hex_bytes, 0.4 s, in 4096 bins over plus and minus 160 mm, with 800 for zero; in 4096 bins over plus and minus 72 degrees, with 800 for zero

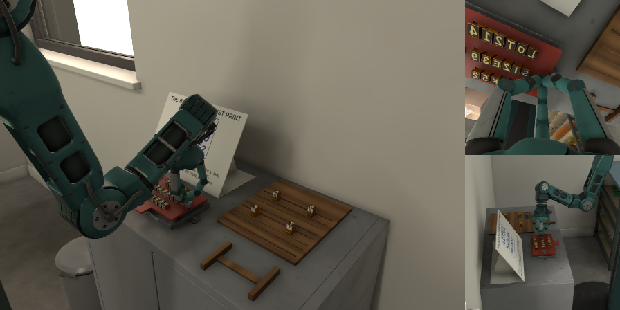R -116 466 733, 1 100 0, 64 0 -77, 3, tips 0 -11 150, 8 4 149, -8 5 149. Base. Camera 1426, 0 43 90, 100 0 0

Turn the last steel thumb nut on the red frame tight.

8087FE874805802913E908007EC80A81F8178127E1811811800800800
